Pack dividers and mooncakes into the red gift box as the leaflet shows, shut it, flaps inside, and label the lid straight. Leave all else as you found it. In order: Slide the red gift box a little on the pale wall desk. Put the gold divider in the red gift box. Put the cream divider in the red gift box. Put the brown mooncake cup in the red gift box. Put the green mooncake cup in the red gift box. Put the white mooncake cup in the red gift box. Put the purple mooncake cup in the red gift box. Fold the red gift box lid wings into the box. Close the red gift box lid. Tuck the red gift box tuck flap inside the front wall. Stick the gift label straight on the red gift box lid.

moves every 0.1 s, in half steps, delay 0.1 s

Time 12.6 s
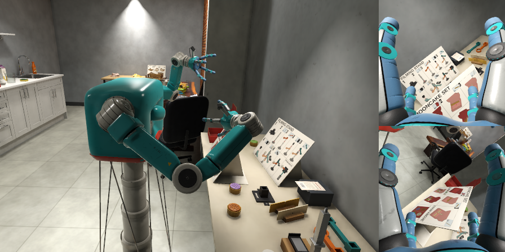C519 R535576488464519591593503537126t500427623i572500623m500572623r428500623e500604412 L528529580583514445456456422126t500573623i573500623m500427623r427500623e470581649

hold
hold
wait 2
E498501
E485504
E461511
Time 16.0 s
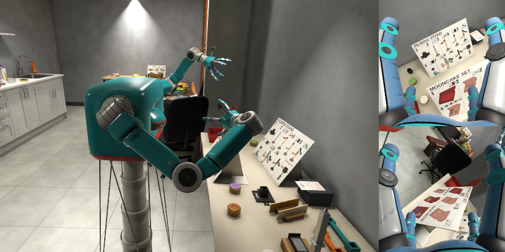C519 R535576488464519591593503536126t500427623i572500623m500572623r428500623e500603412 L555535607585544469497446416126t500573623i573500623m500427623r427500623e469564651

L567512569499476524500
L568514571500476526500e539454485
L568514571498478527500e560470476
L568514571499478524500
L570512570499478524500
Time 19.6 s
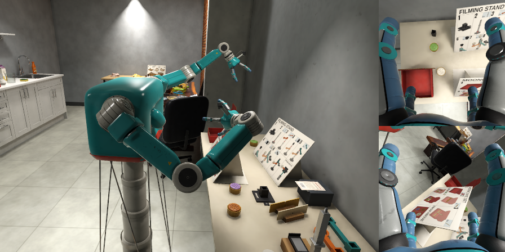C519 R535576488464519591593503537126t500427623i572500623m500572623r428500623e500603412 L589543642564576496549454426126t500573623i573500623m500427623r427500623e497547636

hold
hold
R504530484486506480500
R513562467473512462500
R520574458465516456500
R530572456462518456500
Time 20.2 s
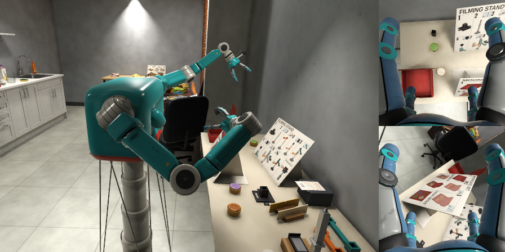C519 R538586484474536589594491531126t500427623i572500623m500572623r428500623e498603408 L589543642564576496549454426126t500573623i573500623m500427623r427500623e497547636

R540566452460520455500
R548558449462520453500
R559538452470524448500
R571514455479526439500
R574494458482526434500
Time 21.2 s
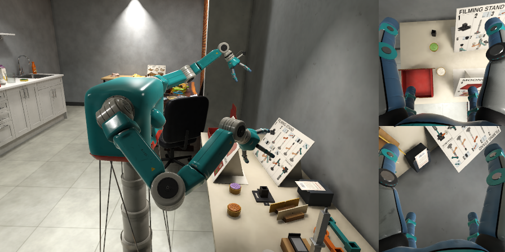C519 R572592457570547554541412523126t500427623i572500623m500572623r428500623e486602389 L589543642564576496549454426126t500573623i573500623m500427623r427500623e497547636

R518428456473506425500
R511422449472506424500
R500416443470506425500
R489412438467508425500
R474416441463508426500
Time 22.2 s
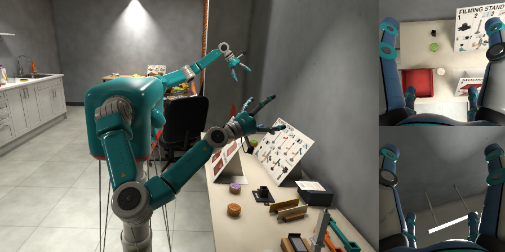C519 R561552434580465549441473576126t500427623i572500623m500572623r428500623e463599372 L589543642564576496549454426126t500573623i573500623m500427623r427500623e497547636

R429478506441500443500
R435490509439504448500
R448502501435512452500
R458510492433518456500
R462520490434518459500
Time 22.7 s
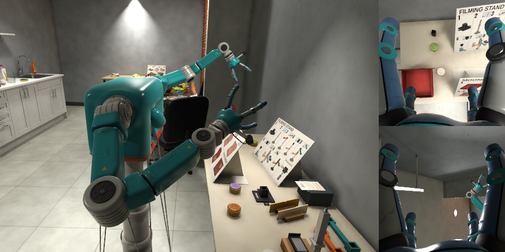C519 R545551435567466566451548573126t500427623i572500623m500572623r428500623e450590364 L589543642564576496549454426126t500573623i573500623m500427623r427500623e497547636

R462526493434514462500
R466528489432512463500
R469532480429512466500
R473534467431514470500
R479534456431514473500
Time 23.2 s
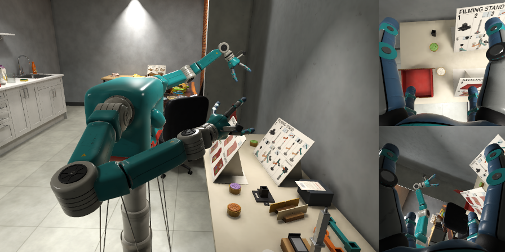C519 R537559432567488573480592534126t500427623i572500623m500572623r428500623e440579360 L589543642564576496549454426126t500573623i573500623m500427623r427500623e497547636

R482534448431514479500
R480534443431514482500
R470530445436508490500
R458528446441504500500e441448509
R449526446442500507500e443468511
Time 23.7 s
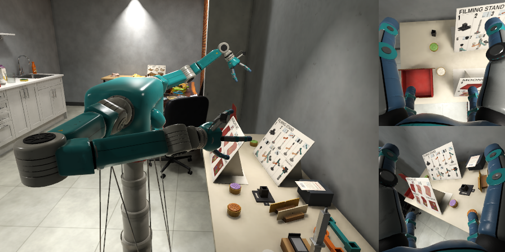C519 R530569417574521564496596474126t500427623i572500623m500572623r428500623e424561358 L589543642564576496549454426126t500573623i573500623m500427623r427500623e498547636

R439524445441496511500
R433522445438492514500e453498513
R433518451439488518500e466510509
R433514456442486521500e479518504
R435508460445484521500e490510504
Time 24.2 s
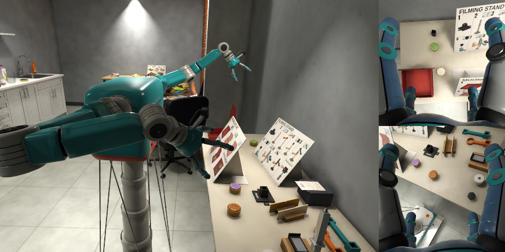C519 R513577403565561546490566426126t500427623i572500623m500572623r428500623e410557361 L589543642564576496549454426126t500573623i573500623m500427623r427500623e497547636

R452502472459486516500e496502501
R476500490482494510500
hold
R499498501
hold
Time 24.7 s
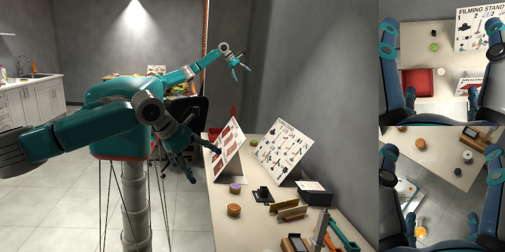C519 R505578397555577533490546412126t500427623i572500623m500572623r428500623e409559362 L589543642564576496549454426126t500573623i573500623m500427623r427500623e497547636

R489510489500506503500
R472532469497518508500e470530510
R458546455496528513500e459544516
R455548449497532514500e456544518
R455550449497532514500e462546521
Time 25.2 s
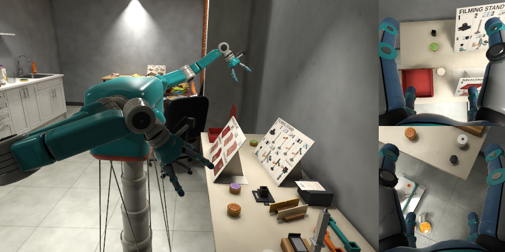C519 R498587388554582522471542414126t500427623i572500623m500572623r428500623e401566365 L589543642564576496549454426126t500573623i573500623m500427623r427500623e497547636

R456550451496532516500e465538521
R456550451496532516500e469536523
R455552449496532516500e470540524
R456548451497532514500
R458550449497532514500
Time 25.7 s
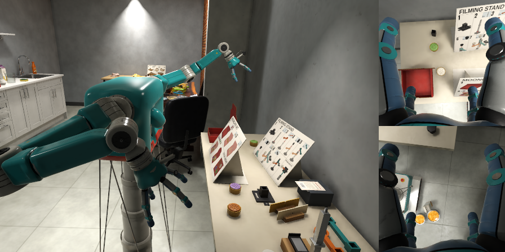C519 R485602374546589504441534427126t500427623i572500623m500572623r428500623e392577371 L589543642564576496549454426126t500573623i573500623m500427623r427500623e497547636

R466538460497524511500e480516517
R482516482499512507500e496516507
R496502496
hold
hold
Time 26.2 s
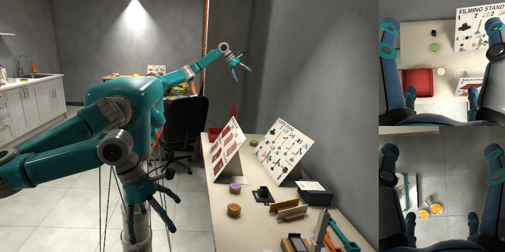C519 R481607369541591498431529434126t500427623i572500623m500572623r428500623e390579373 L589543642564576496549454426126t500573623i573500623m500427623r427500623e497547636

hold
hold
R500494500
hold
hold
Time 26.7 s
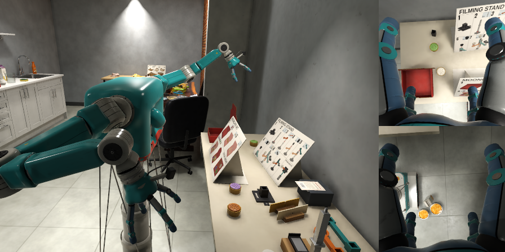C519 R481607369541591498431529433126t500427623i572500623m500572623r428500623e390579373 L589543642564576496549454426126t500573623i573500623m500427623r427500623e497547636

hold
L490538507t500492500i491500500m500509500r509500500
L480580514t500488500i488500500m500512500r512500500
L475596520t500489500i489500500m500511500r511500500
L475594517500498500500t500491499i490500499m500510499r510500499
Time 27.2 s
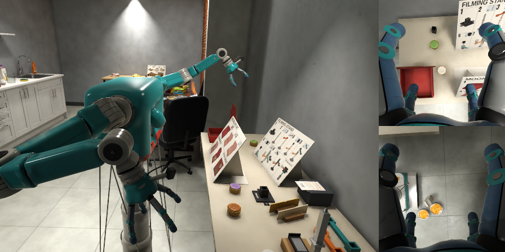C519 R481607369541591498431529433126t500427623i572500623m500572623r428500623e390579373 L586557644564576496550454426110t500562623i562500623m500438624r438500624e490554642

Re500498500 L476594516t500494500i489500500m500511500r511500500e451546530
L476594516t500495500i489500500m500511500r511500500e453542524
R499498501 L476596518t500495500i488500500m500512500r512500500e453536521
L476596518499498501500t500494500i488500500m500512500r512500500e455534517
L476594516t500492500i488500500m500512500r512500500e459536513
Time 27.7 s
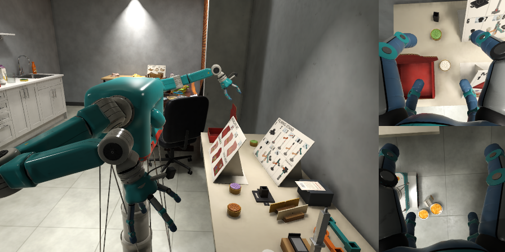C519 R481607369541591498431529433126t500427623i572500623m500572623r428500623e390579373 L580584649564577497551455427085t500553623i546500623m500454623r454500623e476565649

L477594514500498500500t500491500i488500500m500512500r512500500
L476596516t500491500i488500500m500512500r512500500
L476594516t500492500i493500500m500507500r507500500
L477594517500498500500t500488500i495500500m500505500r505500500
L477594517t500488500i496500500m500504500r504500500
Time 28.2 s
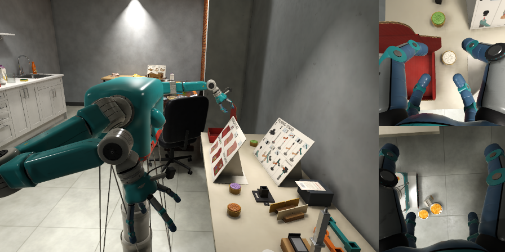C519 R481607369541591498431529433126t500427623i572500623m500572623r428500623e390579373 L574610653564577498552454428058t500539623i532500623m500468623r468500623e467574651

L476596516t500498499i495500499m500505499r505500499
L475596517t500490497i482500494m500518494r518500494
L476594518500498500500t500497499i496500499m500504499r504500499
L477594517t500487497i487500495m500513495r513500495e486552486
L477594517500498500500t500500502i508500503m500492503r492500503
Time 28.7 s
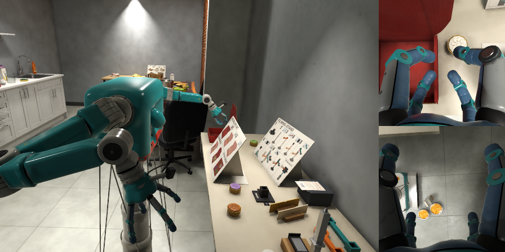C519 R481607369541591498431529433126t500427623i572500623m500572623r428500623e390579373 L569634657564577499553454429037t500529622i521500621m500479621r479500621e463583650

L479588516
L486554508
L494516503i505500501m500495501r495500501
hold
hold
hold
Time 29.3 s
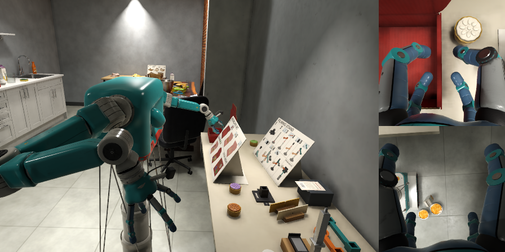C519 R481607369541591498431529433126t500427623i572500623m500572623r428500623e390578373 L566649660564577499553454429044t500529624i529500623m500471623r471500623e461592647

hold
hold
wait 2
L504522504
L507548507500498500500
L507554504
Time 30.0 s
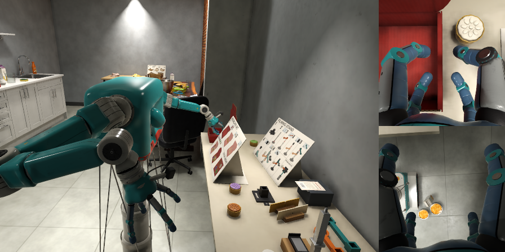C519 R481607369541591498431529433126t500427623i572500623m500572623r428500623e390578373 L566653660564577499554454429045t500529624i529500623m500471623r471500623e462594646

L504544501
L500538500
L499534501
L499520501
L500506500
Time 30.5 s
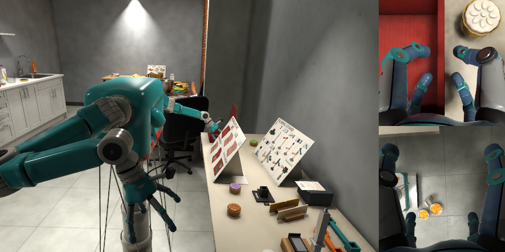C519 R481607369541591498431529433126t500427623i572500623m500572623r428500623e390578373 L567664661564577499554454430045t500529624i529500623m500471623r471500623e466600641

hold
hold
Lt500495500i496500500m500504500r504500500
Lt500494500i495500500m500505500r505500500
Lt500494500i495500500m500505500r505500500
Lt500494500i495500500m500505500r505500500
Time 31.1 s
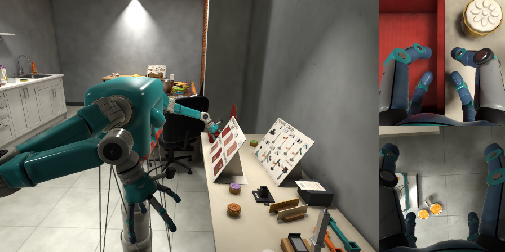C519 R481607369541591498431529433126t500427623i572500623m500572623r428500623e390578373 L568665661564577499554454430035t500524624i525500623m500475623r475500623e467601641

Lt500494500i495500500m500505500r505500500
Lt500494500i495500500m500505500r505500500
Lt500494500i495500500m500505500r505500500
Lt500494500i495500500m500505500r505500500
Lt500494500i495500500m500505500r505500500
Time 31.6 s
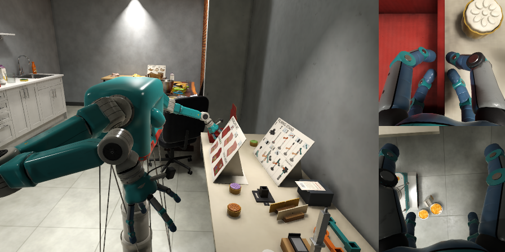C519 R481607369541591498431529433126t500427623i572500623m500572623r428500623e390578373 L567665661564577499554454430022t500516624i519500623m500481623r481500623e467601641

Lt500494500i495500500m500505500r505500500
Lt500499499i494500500r505500500
Li499500500m500501500r506500500
Li500500499m500500499r506500500
Lt500495498i493500497m500506497r504500498
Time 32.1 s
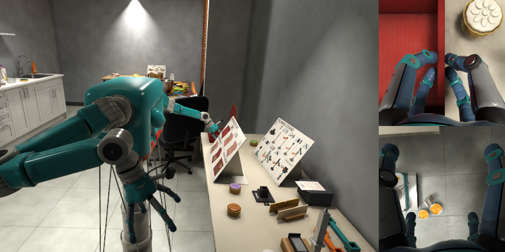C519 R481607369541591498431529433126t500427623i572500623m500572623r428500623e390578373 L567664661564577499554454430017t500513623i517500624m500483624r487500624e466601641

Lt500489495i484500492m500516493r512500493
Lt500484491i476500486m500523487r519500486
Lt500483490i475500485m500524485r522500485
Lt500484491m500522487r520500487
Li477500486
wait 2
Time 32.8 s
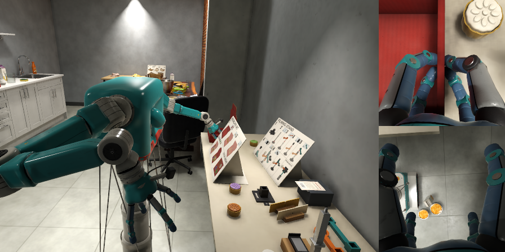C519 R481607369541591498431529433126t500427623i572500623m500572623r428500623e390578373 L567665661564577499554454430011t500511623i514500623m500486623r489500622e467601641

L497498511
L496496521
L494496525
L494498525
L494498523
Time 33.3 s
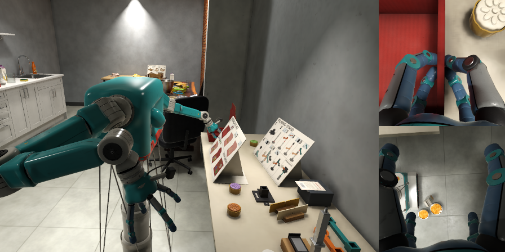C519 R481607369541591498431529433126t500427623i572500623m500572623r428500623e390578373 L567665666564576499554454430011t500511623i514500623m500486623r489500622e467601641

L494498520
L497498514503500500500
hold
L499496501500500500500
hold
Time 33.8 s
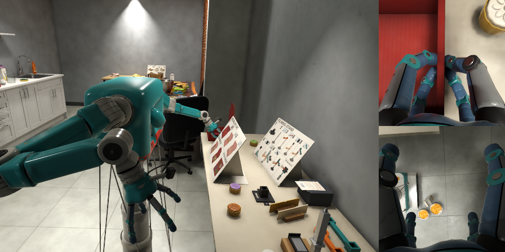C519 R481607369541591498431529433126t500427623i572500623m500572623r428500623e390578373 L566665669565576499554454429011t500510623i514500623m500486623r489500622e468601640

hold
E498499
E482497
E454492
Lm501522487r520500487 E420486
Lm501522487 E391480
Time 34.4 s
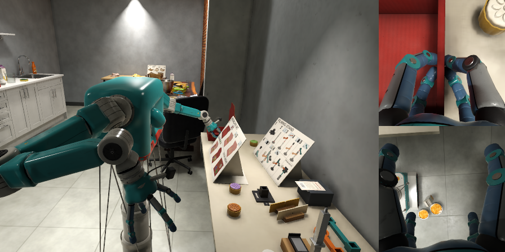C519 R481607369541591498431529433126t500427623i572500623m500572623r428500623e390578373 L566664669564576499554454429011t500511623i514500623m500486623r489500622e468601640

Lm501522487 E374478
Lm501522487 E374478
Lm501522487 E390481
Lm502522487 E419485
Lm502522487
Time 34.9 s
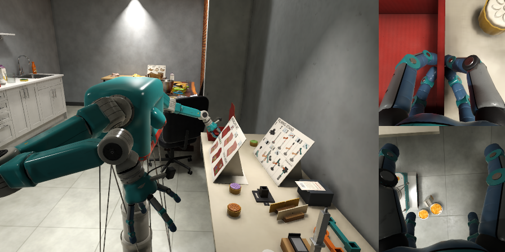C519 R481607369541591498431529433126t500427623i572500623m500572623r428500623e390578373 L566664669564576499554454429011t500511623i514500623m500486623r489500622e468601640

Lm502522487
Lm502522487
Lm502522487
Lm502522487
Lm502522487
Lm502522487
Lt500491495i485500493m501514493r513500493
Lt500498499i497500499m500503499r502500499
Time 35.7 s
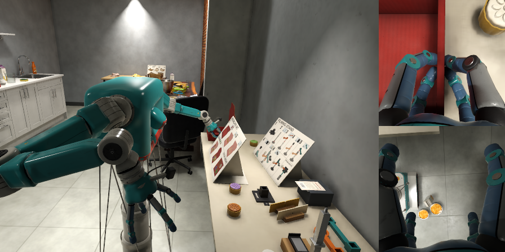C519 R481607369541591498431529433126t500427623i572500623m500572623r428500623e390578373 L566664669564576499554454429011t500511623i514500623m500486623r489500622e468601640

L498496500t500501500i501500500m500499500r499500500
Lt500502500i502500500m500498500r498500500
L498492500t500503499i503500499m500497499r497500499
L500482500t500507499i506500499m500494499r494500499
L502468500t500515499i513500499m500486499r486500499
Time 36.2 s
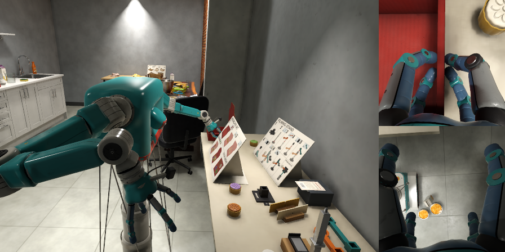C519 R481607369541591498431529433126t500427623i572500623m500572623r428500623e390578373 L566663669564576500554454429018t500514623i517500623m500483623r486500622e468600641

L502454500t500513500m500488500r487500500
L500442498t500507500i506500500m500494500r491500501
L499432492500502500500t500502501m500499501
L497426480500504500500r499500501e473468522
L491428454498508498500e468464524
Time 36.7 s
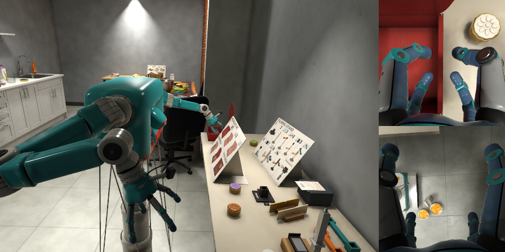C519 R481607369541591498431529433126t500427623i572500623m500572623r428500623e390578373 L566647667564576499553455428041t500527623i527500623m500472623r473500623e462591647

L488434433498512498500e463460522
L485434423498512498500
L485434421498512498500
L485436421498514498500
L485436421498514498500
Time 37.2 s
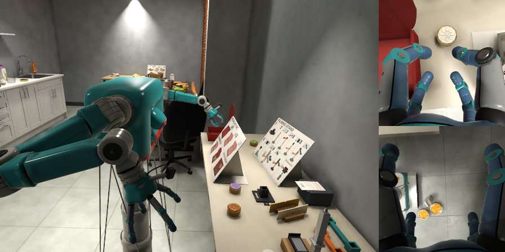C519 R481607369541591498431529433126t500427623i572500623m500572623r428500623e390578373 L562631649565575492545453424041t500527623i527500623m500473623r473500623e455582652

L485436419498514498500
L485438419498514498500
L485442419498514498500
L484446417500514498500
L484450415500514498500
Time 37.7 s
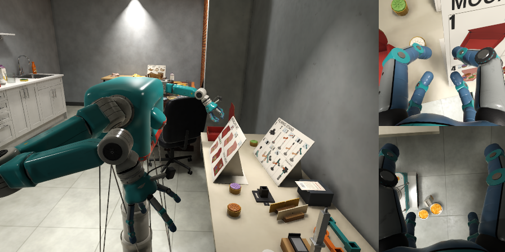C519 R481607369541591498431529433126t500427623i572500623m500572623r428500623e390578373 L557614624565574483533452419041t500527623i527500623m500473623r473500623e452570654

L484452411498512496500
L482458409498512498500
L482464407498514498500
L482468405498514498500
L480470403498514498500
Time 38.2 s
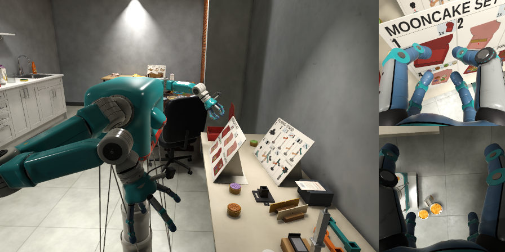C519 R481607369541591498431529433126t500427623i572500623m500572623r428500623e390578373 L552604599564572475522451416041t500527623i527500623m500473623r473500623e457568654

L480470403498514498500
L482472403498514498500
L482472405500514498500
L483476419500512498500
L491486454
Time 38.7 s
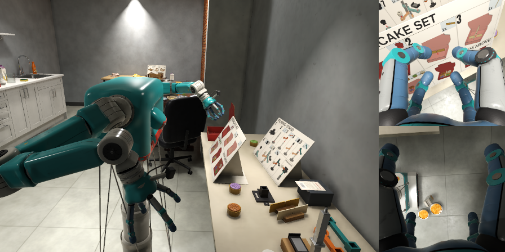C519 R481607369541591498431529433126t500427623i572500623m500572623r428500623e390578373 L547597576562571467511451414041t500527623i527500623m500473623r473500623e468573651

hold
hold
L498498502
hold
hold
B507500492
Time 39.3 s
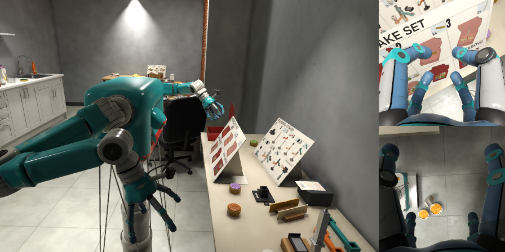C519 R481607369541591498431529433126t500427623i572500623m500572623r428500623e390578373 L546596572562571466510450414041t500527623i527500623m500473623r473500623e473575649

B520500477
R506500498 B533499458
L516502495 B542499445
B546500440
R494496503 B542499442
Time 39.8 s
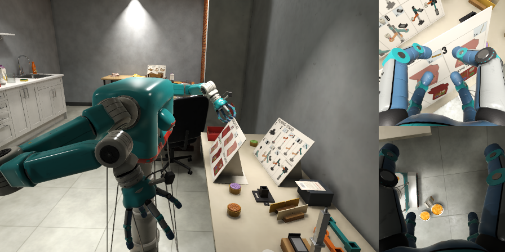C519 R480607362540591493424529442126t500427623i572500623m500572623r428500623e389578378 L569596556558571459500450413041t500527623i527500623m500473623r473500623e510575640

B533498455
L496496499 B519497477
R498498499 L494496502
R495496504
L491494505
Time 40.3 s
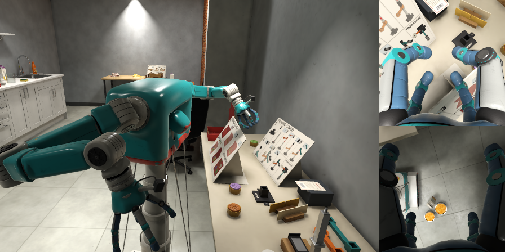C519 R475607358539591489418529451126t500427623i572500623m500572623r428500623e387578383 L586596542553571453490450414041t500527623i527500623m500473623r473500623e531575633

hold
hold
hold
hold
hold
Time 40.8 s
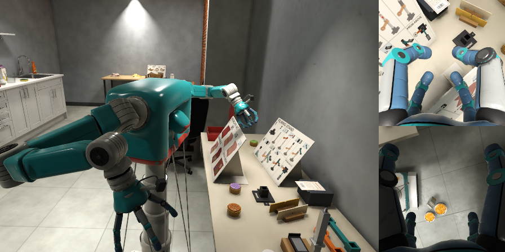C519 R476607358539591489418529450126t500427623i572500623m500572623r428500623e388578383 L585596543553571453491450414041t500527623i527500623m500473623r473500623e530574634

hold
R509500502t500501500i499500500m500499500r501500500 B500500500
R537506520499496498500t500509500i491500500m500491500r509500500
R568514538501492496500t500512500i488500500m500488500r512500500
R586518545501490496500t500511500i489500500m500489500r511500500
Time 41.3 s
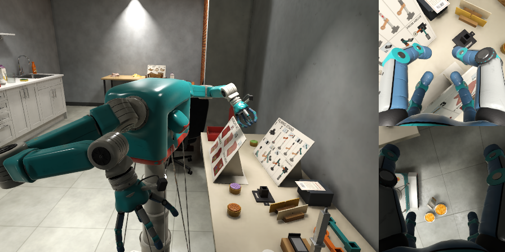C519 R481608361540591489420530449121t500433624i567500624m500567624r433500624e393578378 L584596543553571453491450414041t500527623i527500623m500473623r473500623e530574634

R591518548501490496500t500508499i490500499m500490499r510500499
R588518549500490494500t500506500i489500500m500489500r511500500
R586518550500488494500t500505500i489500500m500489500r511500500
R586518550500488494500t500506500i488500500m500488500r512500500
R587518547501490496500t500507500i489500500m500489500r511500500
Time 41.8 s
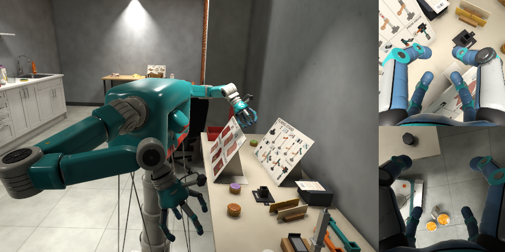C519 R506614374545589494426533441092t500445623i551500623m500551623r449500623e413572364 L585596543553571453491450414041t500527623i527500623m500473623r473500623e530574634

R582516544501490496500t500508500i489500500m500489500r511500500
R577514542501490496500t500508500i488500500m500488500r512500500
R580516543500490494500t500508500i488500500m500488500r512500500
R585518548500490494500t500509500i488500500m500488500r512500500
R588518549501490496500t500512500i487500500m500487500r513500500
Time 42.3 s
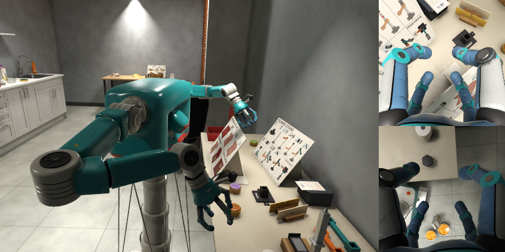C519 R528619386549587498433536435064t500457623i534500624m500534623r466500624e439578357 L585596543553571453491450414041t500527623i527500623m500473623r473500623e530574634

R588518551501490496500t500512500i492500500m500492500r508500500
R586518552500490494500t500512500i494500500m500494500r506500500
R582518551500490494500t500512500i496500500m500496500r504500500
R581518553500488494500t500505498i491500497m500491497r509500497
R577518556500488494500t500501500i498500500m500498500r502500500
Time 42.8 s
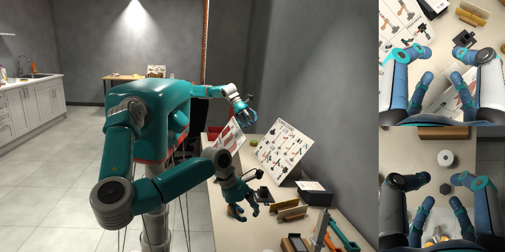C519 R550624398552585502440538430038t500473623i524500624m500524624r476500624e460591362 L585596543553571453491450414041t500527623i527500623m500473623r473500623e530574634

R572520560500490494500t500504499i495500498m500495498r505500498
R569522563501490496500t500512496i486500494m500486494r514500494
R566522568501490496500t500503501i502500501m500502501r498500501
R561522572500490494500t500498501i505500502m500505502r495500502
R556524577498490494500t500496502
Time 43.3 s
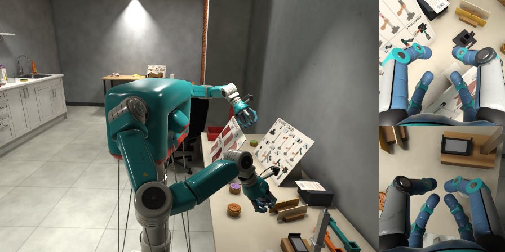C519 R570631415555583508449541424017t500483621i513500620m500513620r487500620e481600373 L585596543553571453491450414041t500527623i527500623m500473623r473500623e530574634

R554524578498490494500
R553524580500490494500
R551526581501490496500
R551526581501490496500
R553524580500490494500
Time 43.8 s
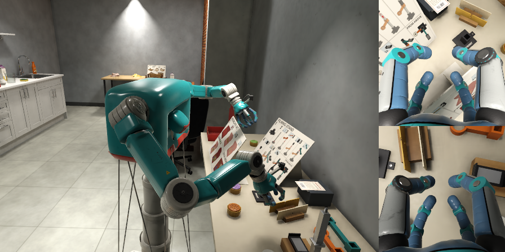C519 R586639436558580513459543420029t500478623i521500623m500521623r479500623e496604388 L585596543553571453491450414041t500527623i527500623m500473623r473500623e530574634

R553524580500490494500
R551524581500490494500
R551526581500490494500
R551526581501490496500
R535516556
